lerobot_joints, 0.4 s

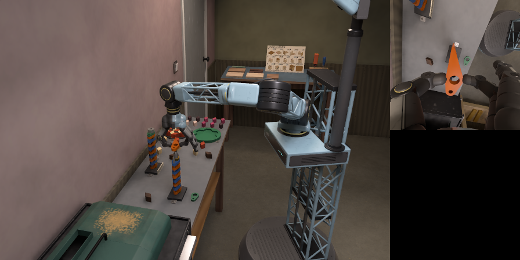R joints -61 63 -88 106 63 82 143, 672 87 272, -2 -2 -100, -99 10 2, 31, tips 0 -30 157, 30 94 177, 0 25 159, -30 96 176. Torso joints 556. Base. Camera 708 1483 1017, -8 -90 -43, -99 10 -2
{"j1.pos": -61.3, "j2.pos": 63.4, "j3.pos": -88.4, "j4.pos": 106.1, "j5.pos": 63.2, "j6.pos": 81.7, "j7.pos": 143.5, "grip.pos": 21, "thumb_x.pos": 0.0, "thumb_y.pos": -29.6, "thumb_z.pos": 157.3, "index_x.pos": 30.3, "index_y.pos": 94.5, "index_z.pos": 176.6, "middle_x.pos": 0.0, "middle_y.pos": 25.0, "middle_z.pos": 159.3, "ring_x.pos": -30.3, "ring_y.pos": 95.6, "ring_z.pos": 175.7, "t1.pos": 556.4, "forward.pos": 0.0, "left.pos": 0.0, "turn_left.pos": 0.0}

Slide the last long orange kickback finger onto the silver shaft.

{"j1.pos": -61.2, "j2.pos": 64.7, "j3.pos": -86.9, "j4.pos": 106.4, "j5.pos": 64.8, "j6.pos": 80.6, "j7.pos": 144.6, "grip.pos": 11, "thumb_x.pos": 0.0, "thumb_y.pos": -12.2, "thumb_z.pos": 149.1, "index_x.pos": 30.3, "index_y.pos": 94.4, "index_z.pos": 176.6, "middle_x.pos": 0.0, "middle_y.pos": -1.9, "middle_z.pos": 144.1, "ring_x.pos": -30.3, "ring_y.pos": 95.3, "ring_z.pos": 175.9, "t1.pos": 556.0, "forward.pos": 0.0, "left.pos": 0.0, "turn_left.pos": 0.0}
